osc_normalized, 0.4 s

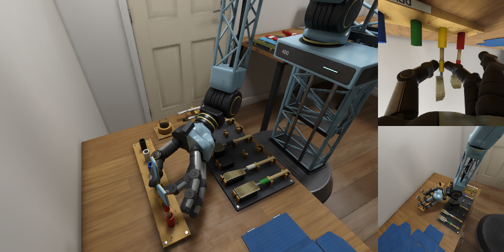R 832 262 102, 84 42 -35, -44 90 1, 11, tips 0 -17 175, 30 95 176, 0 17 178, -30 95 176. Camera 861 539 495, -28 -72 -64, -92 40 -4

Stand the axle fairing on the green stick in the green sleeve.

[0.000, 0.000, 0.000, 0.000, 0.000, 0.000, 0.73, 0.000, -0.023, -0.003, 0.000, 0.102, -0.054, 0.000, 0.021, -0.002, 0.000, 0.091, -0.051]
